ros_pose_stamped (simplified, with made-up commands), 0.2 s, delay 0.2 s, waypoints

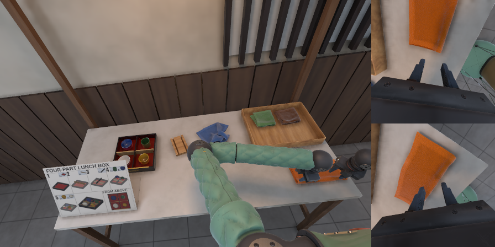R 495 -337 882, 20 6 -98, -70 -69 -19, 41. L 499 -151 900, 20 0 -98, -98 -1 -20, 41. Base. Camera 46 353 1878, 67 4 -74, -6 -99 -10
right_pose: {position: {x: 0.4955, y: -0.3372, z: 0.8818}, orientation: {x: -0.915, y: 0.388, z: -0.082, w: 0.069}}
right_gripper: {position: 0.0410}
left_pose: {position: {x: 0.4994, y: -0.1512, z: 0.9004}, orientation: {x: -0.706, y: 0.701, z: -0.072, w: 0.071}}
left_gripper: {position: 0.0411}
base: {forward: 0.0000, left: 0.0000, turn_left: 0.000}

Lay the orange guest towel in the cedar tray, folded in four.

right_pose: {position: {x: 0.5118, y: -0.3208, z: 0.8836}, orientation: {x: -0.963, y: 0.261, z: -0.054, w: 0.047}}
right_gripper: {position: 0.0460}
left_pose: {position: {x: 0.5175, y: -0.1296, z: 0.9089}, orientation: {x: -0.706, y: 0.701, z: -0.069, w: 0.070}}
left_gripper: {position: 0.0461}
base: {forward: -0.0001, left: -0.0006, turn_left: 0.000}
